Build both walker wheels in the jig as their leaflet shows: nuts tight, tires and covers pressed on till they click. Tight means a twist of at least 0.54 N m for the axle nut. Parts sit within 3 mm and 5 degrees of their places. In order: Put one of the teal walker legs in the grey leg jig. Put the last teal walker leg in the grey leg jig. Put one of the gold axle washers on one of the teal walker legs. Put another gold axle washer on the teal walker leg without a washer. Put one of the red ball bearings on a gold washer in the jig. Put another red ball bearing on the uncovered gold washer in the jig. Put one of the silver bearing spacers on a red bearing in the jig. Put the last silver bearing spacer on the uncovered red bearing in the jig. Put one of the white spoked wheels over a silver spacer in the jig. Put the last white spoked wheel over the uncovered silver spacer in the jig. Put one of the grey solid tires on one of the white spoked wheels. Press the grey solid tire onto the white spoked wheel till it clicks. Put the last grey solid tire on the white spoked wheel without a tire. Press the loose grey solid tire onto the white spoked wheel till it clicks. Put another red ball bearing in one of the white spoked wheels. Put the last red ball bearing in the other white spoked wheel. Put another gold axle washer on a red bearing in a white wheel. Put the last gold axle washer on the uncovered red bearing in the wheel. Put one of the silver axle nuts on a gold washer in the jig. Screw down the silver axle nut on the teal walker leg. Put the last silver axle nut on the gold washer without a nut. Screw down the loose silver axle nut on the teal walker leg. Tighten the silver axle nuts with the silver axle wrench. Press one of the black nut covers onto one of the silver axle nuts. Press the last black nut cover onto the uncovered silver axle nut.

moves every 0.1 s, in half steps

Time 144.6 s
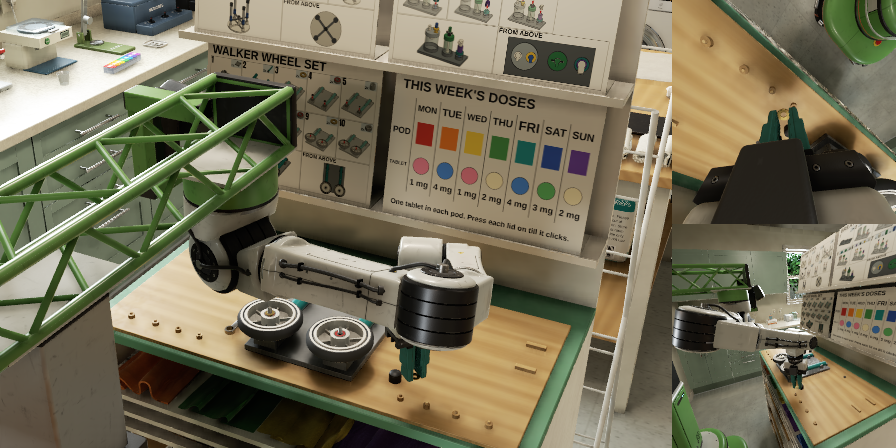C528 R534748567501600500408501460016e533660491

R405460580e561494592
R405462580
R408464577
R415466573
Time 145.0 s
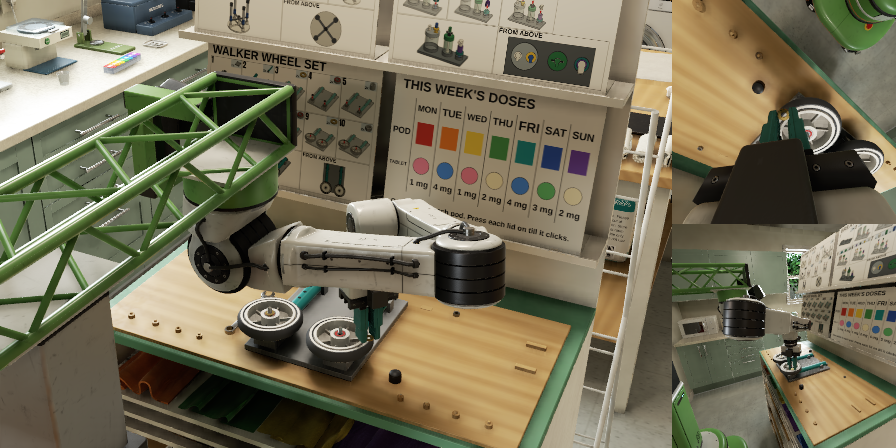C528 R512738586501600500408500460016e546658514

R432472557
R454480539
R477490519
R493496507
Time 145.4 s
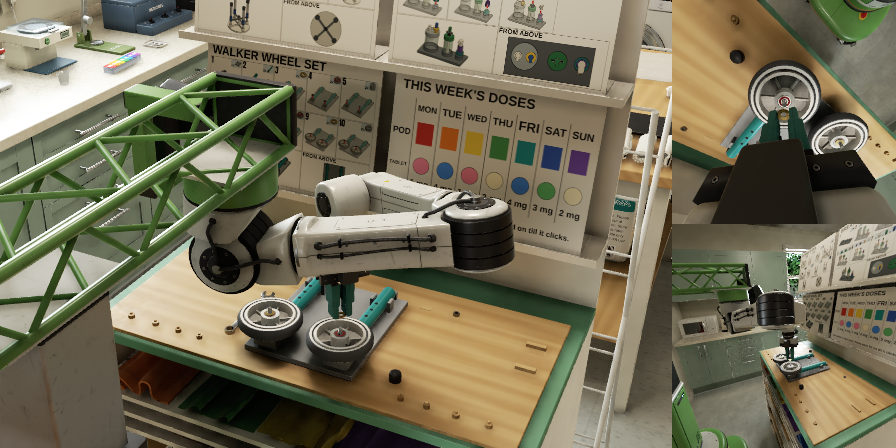C528 R501734595500600499408500460016e550657532

R499500501
hold
hold
R500506497
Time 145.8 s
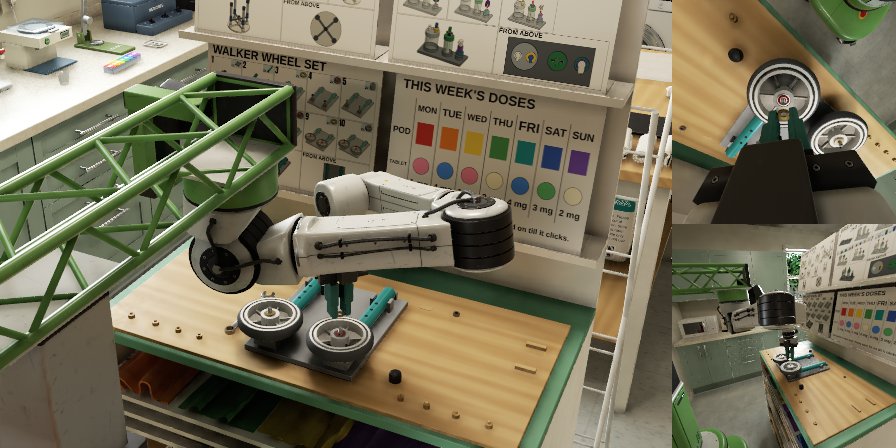C528 R501734595500600500408500460016e551657532

R501514496
R501518496
R500518497
R500516500
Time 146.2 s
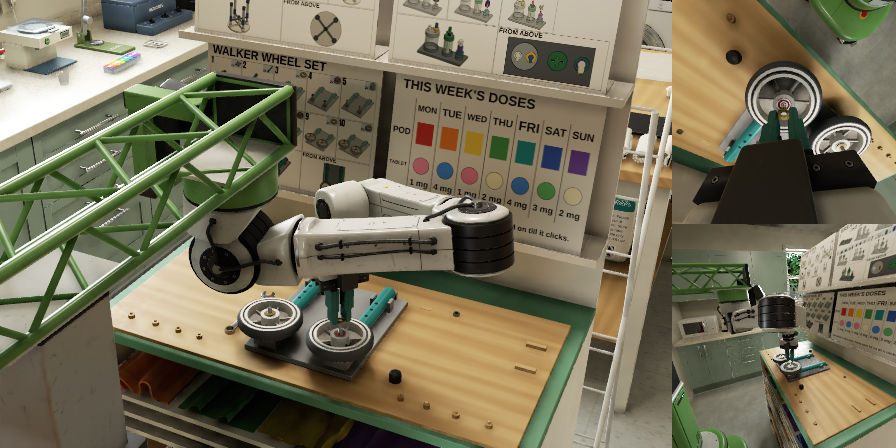C528 R501737595500600500408500460016e551659532

R500516500
R500512500
R500510500
R500508500
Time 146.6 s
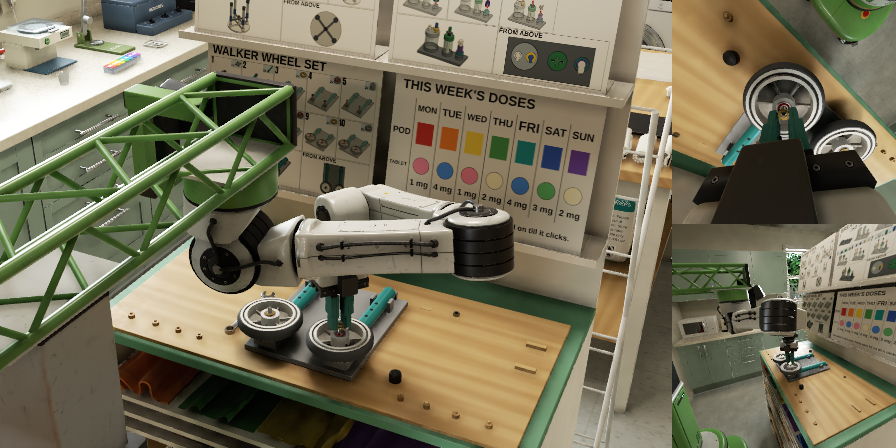C528 R501740595500600500408500460016e551661532

R500506500
hold
hold
R500500500
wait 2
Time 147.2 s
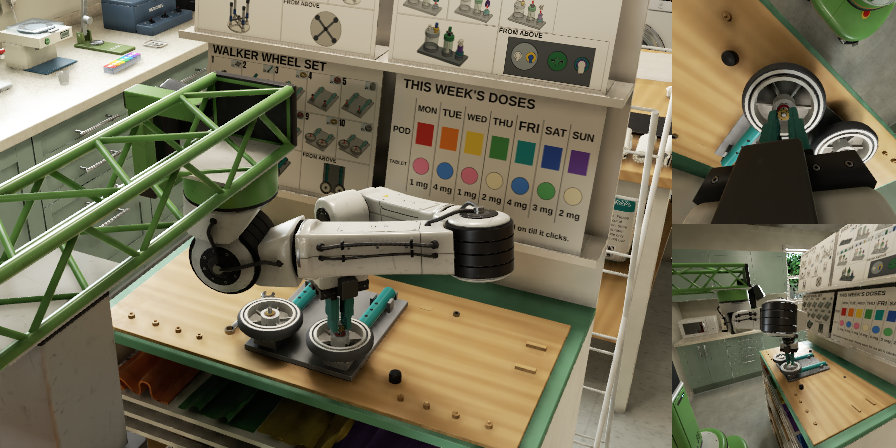C528 R501741595500600500408500460016e551662532

R500508500
R500514500
R500512500
R500506500500500500515
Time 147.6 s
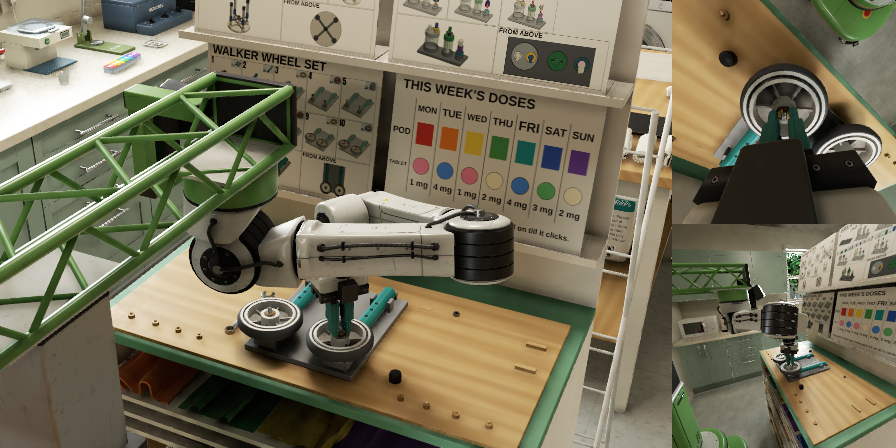C528 R501743595500600500408500460016e552663533

R499502501500500500514
hold
R499500499
hold
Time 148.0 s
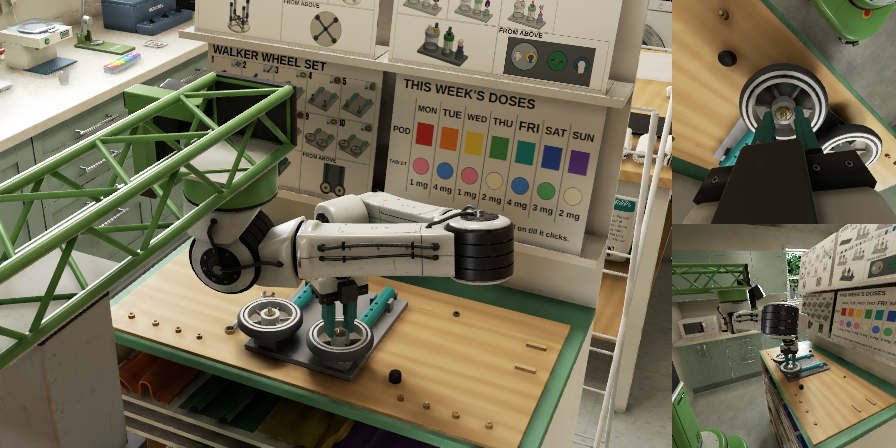C528 R501744595500600500408500460030e552663533

hold
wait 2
R503472503500498500500
R513448510501492499495
R546456531501472496500
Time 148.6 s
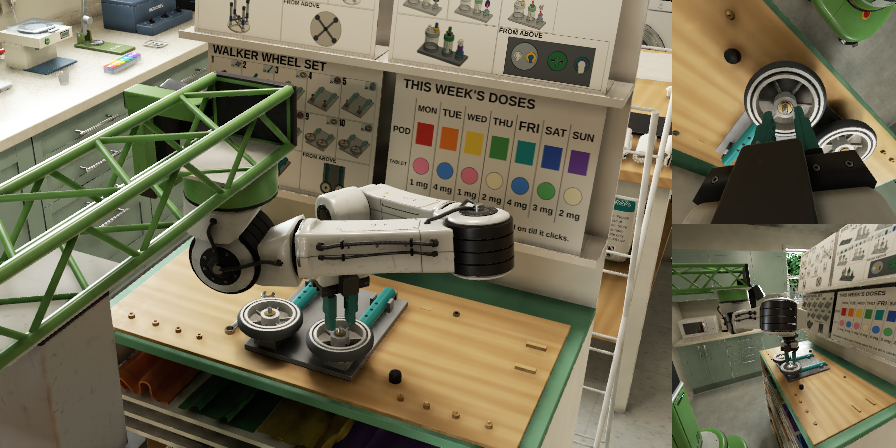C528 R502738596501600500409501458030e551659532

R581484555499452493500
R601510570497440491505
R606528573497436491500
R610536574499434490500
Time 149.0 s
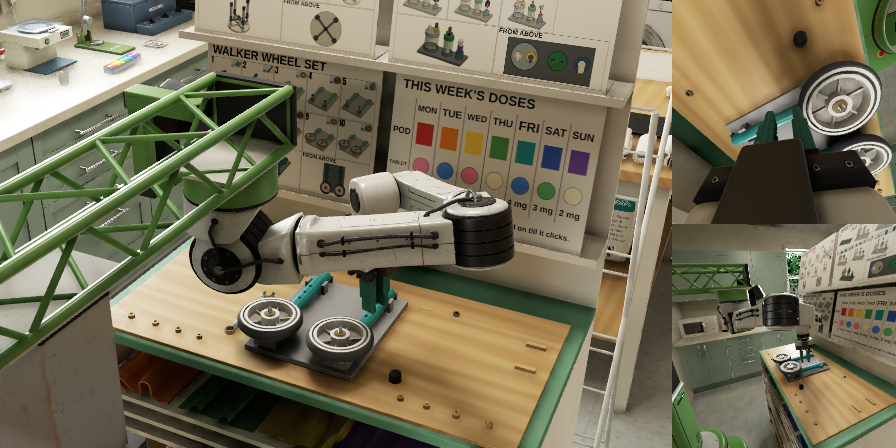C528 R522739609505600500433504426025e552659536

R609536576497432489500
R609536576496432490500
R608538574496434490500
R606536573495436489500
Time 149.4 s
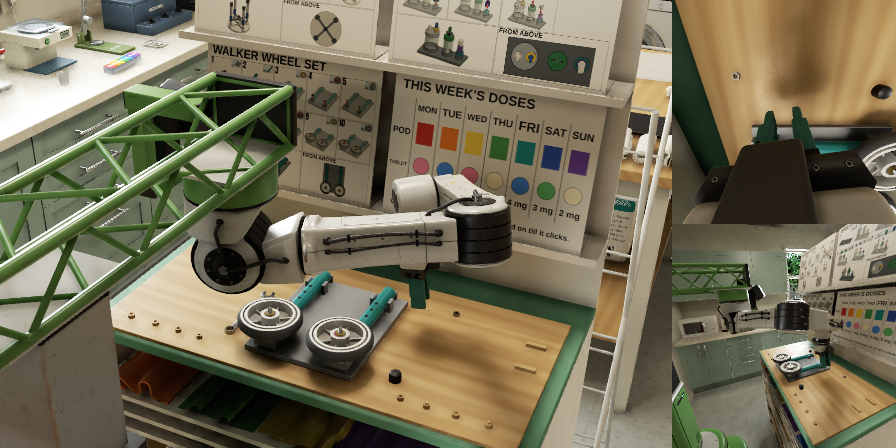C528 R545746625512599501476504403025e553664546

R599534568493440490500
R580526554495452491500
R554518536496468493500
R527510519499482496500
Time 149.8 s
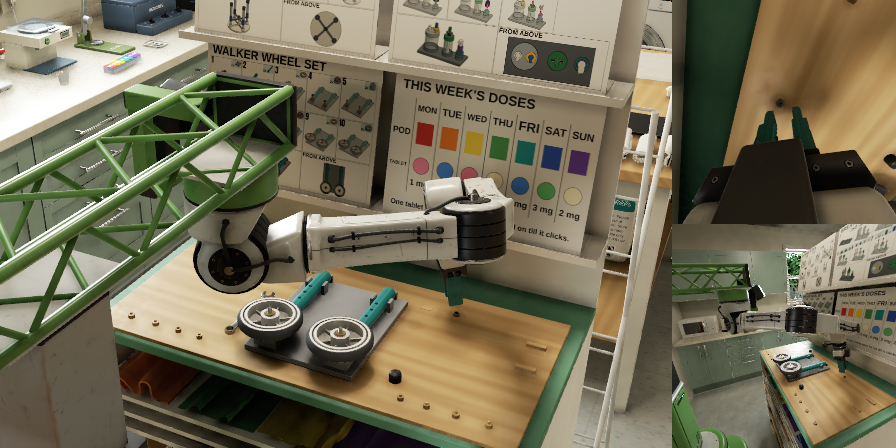C528 R560752636516599502509501400025e553668556

hold
hold
hold
R504520501
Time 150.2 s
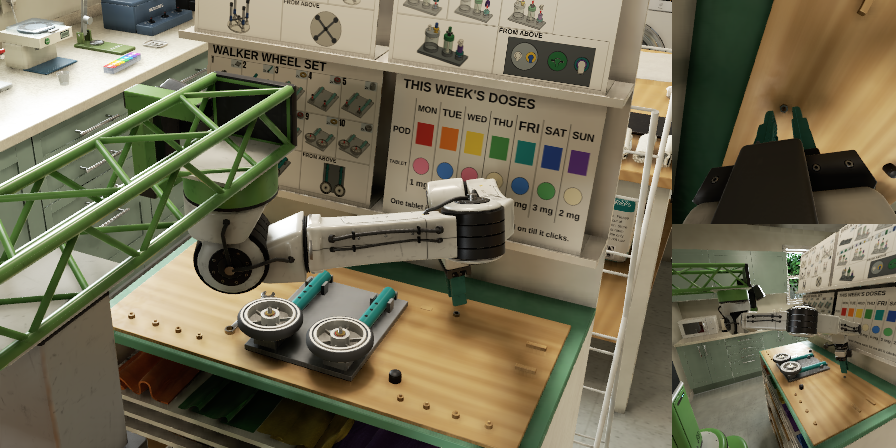C528 R562753637517599503514500401025e553669557

R506540503
R506546503
R507536502501498499475
R503522500e500520497
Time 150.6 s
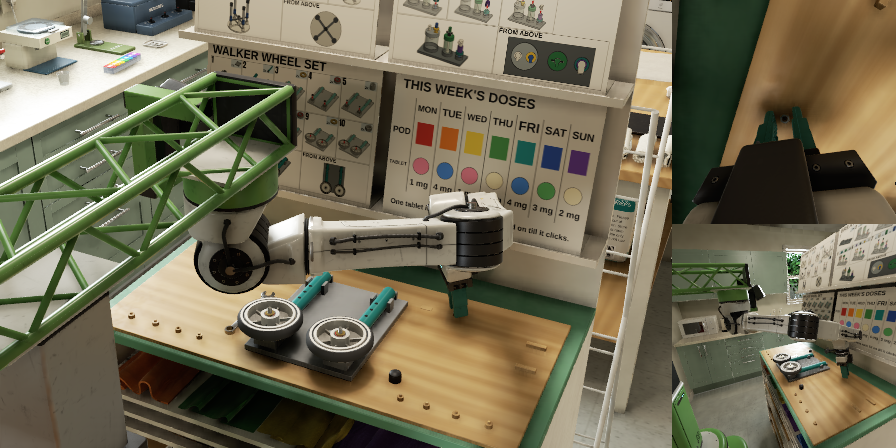C528 R564760638517598503514500401025e553674558

R500506500500500500500
R500498500
hold
R500500500
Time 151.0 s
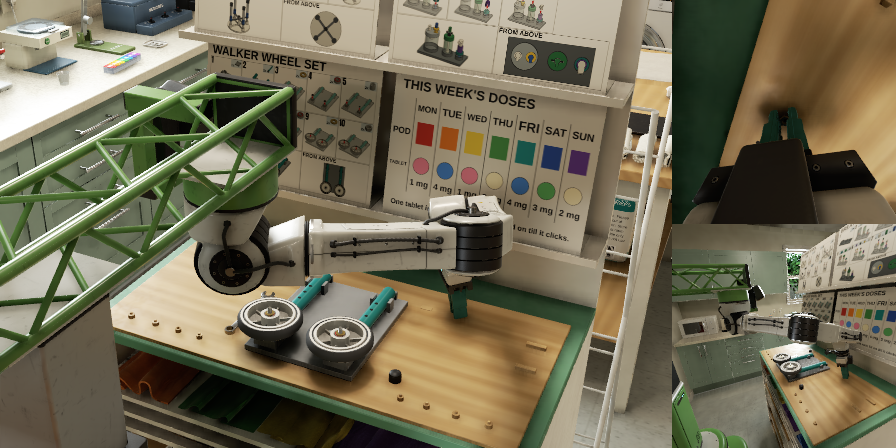C528 R564762638517598503515500401013e553675558

hold
hold
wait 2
R485482490500502500500
R466464477500508500500
